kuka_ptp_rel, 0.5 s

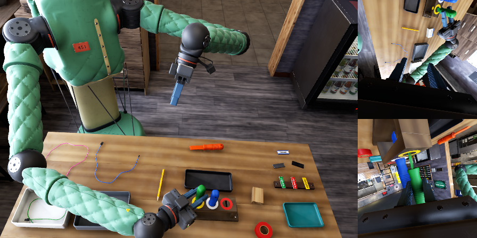R joints 66 21 -59 64 -48 64 106, 968 51 147, -10 97 -21, -100 -10 0, 24. L joints 78 45 -53 118 -89 84 -59, 712 103 344, 27 -52 -81, 71 -47 53, 50. Torso joints 584. Camera 1210 -227 949, -53 37 -76, 54 84 4

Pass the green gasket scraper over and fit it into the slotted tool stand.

R: PTP_REL {A1 -1.84, A2 -0.66, A3 1.04, A4 -1.01, A5 -1.16, A6 0.54, A7 -1.47}
R: GRIP(0.0)
